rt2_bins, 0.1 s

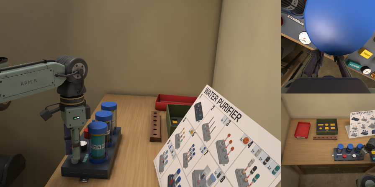R 491 -159 70, 1 0 -100, 26 -96 0, 26. Base. Camera 530 -863 459, 20 94 -29, 98 -20 4

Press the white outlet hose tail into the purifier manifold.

0 128 128 128 128 128 128 199 128 128 128
